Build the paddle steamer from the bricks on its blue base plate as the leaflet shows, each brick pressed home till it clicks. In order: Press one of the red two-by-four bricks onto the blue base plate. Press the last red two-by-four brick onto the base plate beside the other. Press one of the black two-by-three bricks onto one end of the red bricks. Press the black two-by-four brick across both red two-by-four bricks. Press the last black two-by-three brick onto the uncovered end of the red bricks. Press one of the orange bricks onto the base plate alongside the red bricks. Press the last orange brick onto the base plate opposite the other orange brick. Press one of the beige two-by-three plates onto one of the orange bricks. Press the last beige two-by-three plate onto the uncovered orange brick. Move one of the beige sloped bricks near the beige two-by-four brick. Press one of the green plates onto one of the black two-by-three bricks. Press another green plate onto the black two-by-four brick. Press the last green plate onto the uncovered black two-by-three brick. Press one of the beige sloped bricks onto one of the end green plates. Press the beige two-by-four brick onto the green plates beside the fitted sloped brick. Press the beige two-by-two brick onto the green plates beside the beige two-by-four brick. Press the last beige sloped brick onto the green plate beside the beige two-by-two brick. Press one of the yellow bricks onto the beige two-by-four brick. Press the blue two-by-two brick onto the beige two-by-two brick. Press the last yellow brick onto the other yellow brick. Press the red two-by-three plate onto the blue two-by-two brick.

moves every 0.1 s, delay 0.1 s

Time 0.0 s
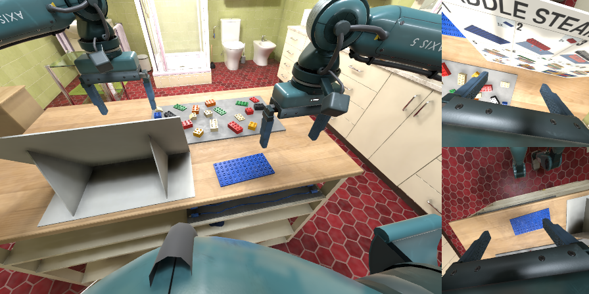C544 R540564320500600500402500480110e611521299 L442561346500600500402500480110e401515284 E488545

hold
L497498502500499500500
L491494505500498500500
L481486510500495500500
L471479515500492500500
L464474519500491500500
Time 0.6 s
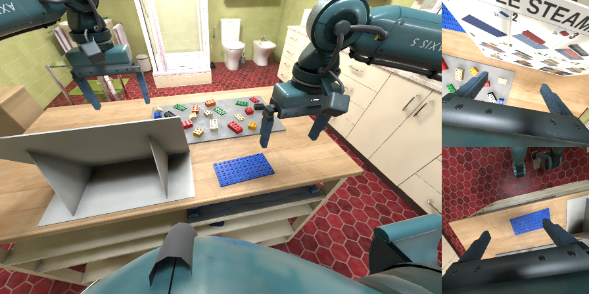C544 R540564320500600500402500480110e611521299 L437557349500600500403500475110e401515284 E488545

L461473520500490500500
L462473520501490500500
L464474519501490501500
L472480515500492501500
L482487510500495501500
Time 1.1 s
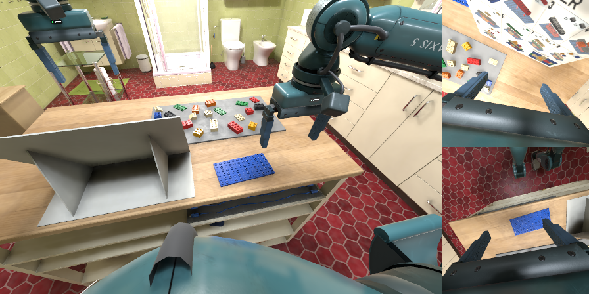C544 R540564320500600500402500480110e611521299 L418543359501600500409501459110e408510287 E488545

L490493506
hold
hold
hold
E490501
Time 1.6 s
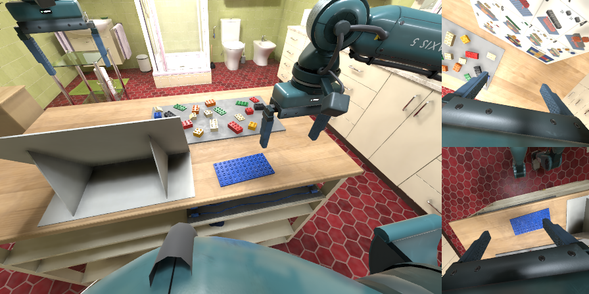C544 R540564320500600500402500480110e611521299 L414540361500600500410500456110e415509290 E488545

E464504
E431509
E401512
E387514
E393513
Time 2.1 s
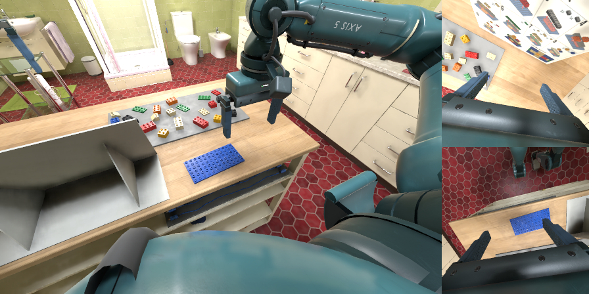C546 R513563328500600500412500453110e587521328 L380540332500600500426500432110e401509263 E472547

E419510
hold
hold
hold
hold
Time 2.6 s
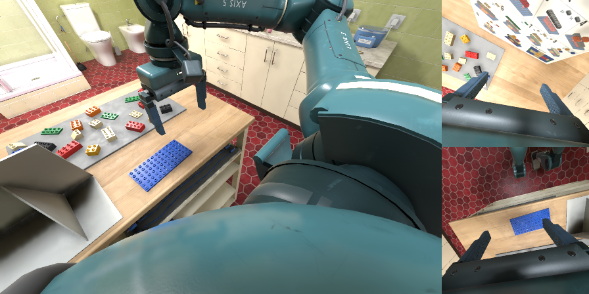C549 R480562327499600500432500426110e550520352 L353539286500600500453500412110e396508228 E452549

hold
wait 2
B500499503
B500498512
B501495527
B501493542
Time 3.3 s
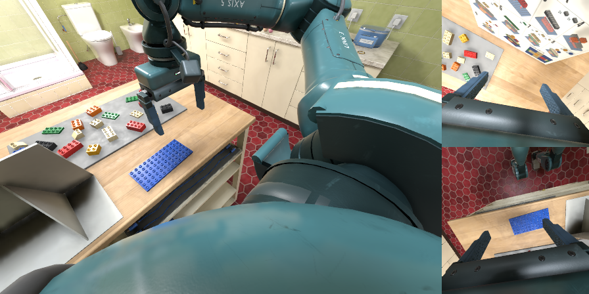C549 R480562327499600500433500426110e550520351 L353539285500600500454500411110e396508229 E452549

B501490555
B502488564
B502487571
B502487574
B502487575
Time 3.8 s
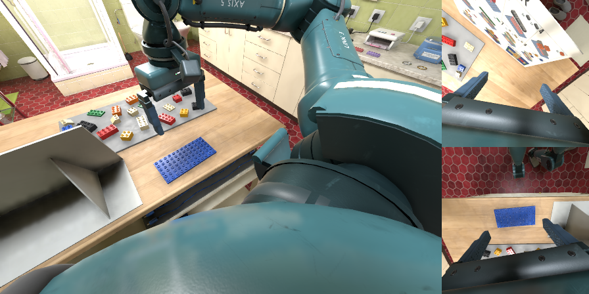C549 R480562327500600500433500426110e552520350 L353539285500600500454500411110e396508230 E452549

B503487572
B502488565
B502490555
B501493543
B501495530
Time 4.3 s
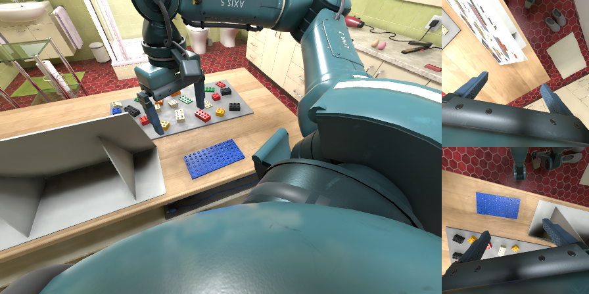C549 R480562327500600500433500426110e551520351 L353539285500600500454500411110e396508229 E452549

B500498514
hold
hold
hold
hold
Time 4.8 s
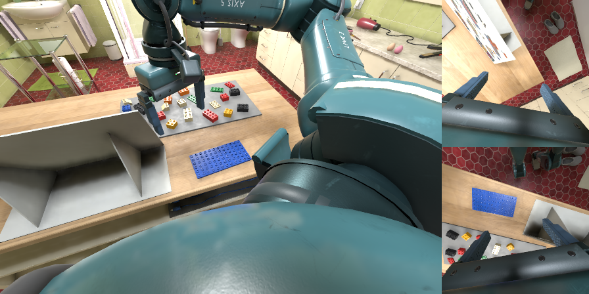C549 R480562327500600500433500426110e549520352 L353539285500600500454500411110e396508228 E452549

R499501505500503500460
R499503511500506500460
R498506520500510500460
R496509527500514500460
R495510531500518500461
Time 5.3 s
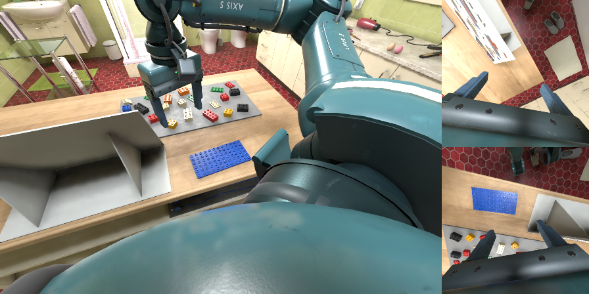C549 R479564333500600500425500434082e550521352 L353539285500600500454500411110e396508228 E452549

R494510532500519500500
R494509531501519500500
R493509530501518500500
R492509529501518500500
R491510528500519500500
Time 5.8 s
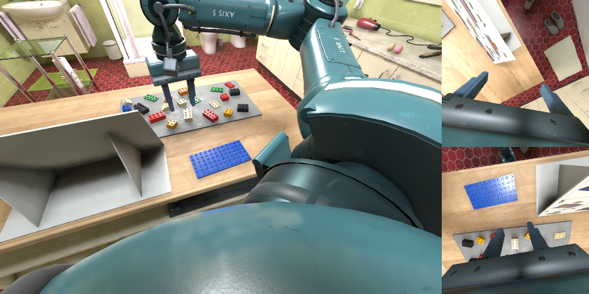C549 R476569349500600500407500462048e550524352 L353539285500600500454500411110e396508228 E452549

R489510527501519500500e491498501
R487510526501519500500
R486509525501519500500
R485510524500518500500
R484511523501518500500
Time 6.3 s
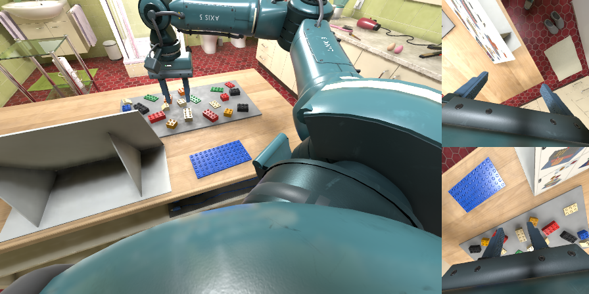C549 R469574363500600500400500496048e544524353 L353539285500600500454500411110e396508228 E452549

R482511522501519500500
R481511520501519501500
R480511518501518501500
R479512517501518500500
R478513517501518500500
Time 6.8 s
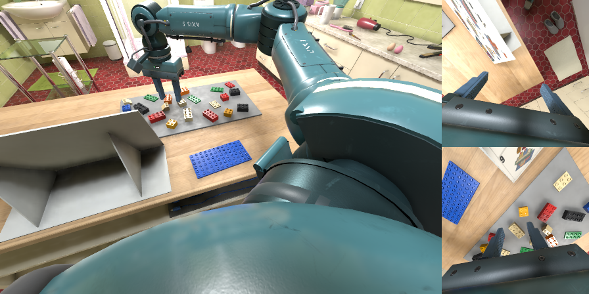C549 R459580373500600500405500530048e533526354 L353539285500600500454500411110e396508228 E452549

R477513516501519501500
R477514515501519501500
R476515513501518500500
R476517513500518500500
R477519512501518501500
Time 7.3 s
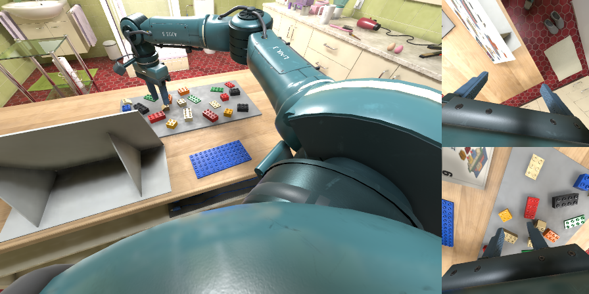C549 R447587381501600500420500560048e517529352 L353539285500600500454500411110e396508228 E452549

R478521512501518501500
R481523510501517500500
R485523507501516500500
R491519504501511501500
R497513502501507501500
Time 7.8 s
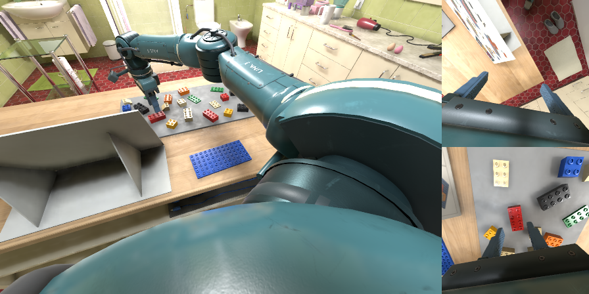C549 R438599386500600500443500582048e501536346 L353539285500600500454500411110e396508228 E452549

R499506501
R499502500500501500500
R500500500
hold
R500500500
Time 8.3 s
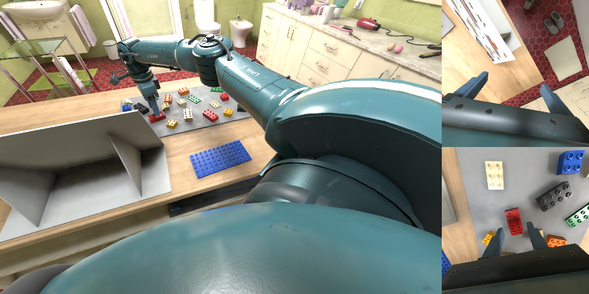C549 R437602387500600500446500584048e499539345 L353539285500600500454500411110e396508228 E452549

R499506499
R498513498499499501500
R499518499
R500518500
R500513500
